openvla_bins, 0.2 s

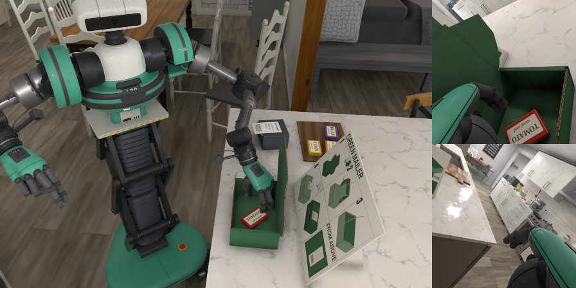R -395 123 866, 27 87 42, 73 10 -68, 96, tips 15 -12 123, 23 106 124, 6 106 125, -10 40 67, -21 39 60. L 127 187 1176, 0 79 62, -64 -48 61, 65, tips 15 -7 124, 24 -87 125, 7 -87 125, -10 -40 66, -21 -39 59. Base. Camera 961, 0 -79 -62

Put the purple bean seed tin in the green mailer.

128 128 128 128 128 128 255 128 128 128 128 128 128 128 128 128 128 128 128 128 128 128 116 98 130 141 118 135 173 128 128 128 128 128 128 128 128 128 128 128 128 128 128 128 128 128 128
